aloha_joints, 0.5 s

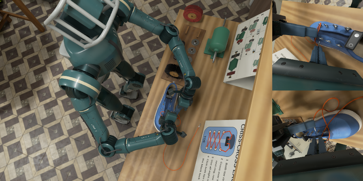R joints 40 39 -34 92 -86 96 39, 441 -154 121, -22 64 -74, -12 -77 -63, 8. L joints 65 3 -71 63 -91 71 -123, 486 -128 97, -16 -57 -81, -16 82 -55, 3. Torso joints 408. Base. Camera 471 -415 1252, -19 28 -94, 94 32 -10
[1.138, 0.055, -1.243, 1.106, -1.584, 1.235, -2.142, 0.03, 0.699, 0.672, -0.601, 1.604, -1.502, 1.668, 0.686, 0.08, 0.408, 0.000, 0.000, 0.000]

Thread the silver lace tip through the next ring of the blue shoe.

[1.129, 0.078, -1.251, 1.171, -1.597, 1.227, -2.099, 0.00, 0.680, 0.658, -0.618, 1.612, -1.521, 1.645, 0.681, 0.08, 0.408, 0.000, 0.000, 0.000]
